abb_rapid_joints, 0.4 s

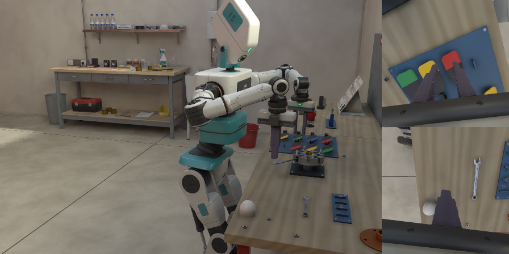R joints 84 74 -66 106 -86 109 -57, 405 -399 184, 0 0 -100, 100 -1 0, 0. L joints 101 60 -100 124 -86 86 -33, 373 237 105, 1 -1 -100, -99 12 -1, 34. Torso joints 351. Base. Camera 730 -1723 651, -44 86 -26, 89 45 -1
T_ROB_R: MoveAbsJ [84.1,73.6,-65.7,105.5,-86.3,108.6,-57.1], vmax, fine, tool0;
T_ROB_R: g_MoveTo 0.0;
T_ROB_L: MoveAbsJ [101.1,59.6,-99.7,124.0,-85.7,86.2,-33.0], vmax, fine, tool0;
T_ROB_L: g_MoveTo 33.9;
Set_torso [351.1];
Set_base [0.0,0.0,0.0];

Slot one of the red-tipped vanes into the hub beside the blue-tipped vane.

T_ROB_R: MoveAbsJ [84.1,73.6,-65.7,105.6,-86.4,108.7,-57.1], vmax, fine, tool0;
T_ROB_R: g_MoveTo 0.5;
T_ROB_L: MoveAbsJ [99.0,80.8,-100.2,126.1,-89.8,88.1,-39.8], vmax, fine, tool0;
Set_base [-0.1,0.0,0.0];
